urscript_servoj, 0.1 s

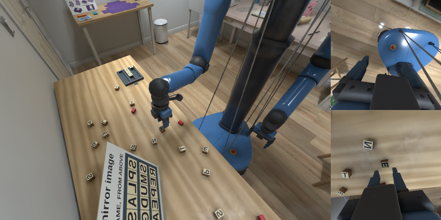R joints -5 13 97 0 -110 17, 505 -177 846, -1 0 -100, -20 -98 0, 38. L joints -5 -40 100 0 -60 0, 134 211 625, 0 0 -100, -8 -100 0, 94. Torso joints 676. Base. Camera 777 141 1448, -43 -47 -77, -68 73 -6
servoj([-0.0905, 0.2237, 1.6992, -0.0013, -1.9282, 0.2962]) # right
rq_move(153) # right
servoj([-0.0877, -0.6936, 1.7464, -0.0009, -1.0553, 0.0059]) # left
rq_move(0) # left
set_torso([0.676])
set_base([0.000, 0.000, 0.0000])

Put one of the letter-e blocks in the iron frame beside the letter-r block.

servoj([-0.0896, 0.2247, 1.6894, -0.0005, -1.9186, 0.2961]) # right
servoj([-0.0886, -0.6936, 1.7465, -0.0009, -1.0556, 0.0067]) # left
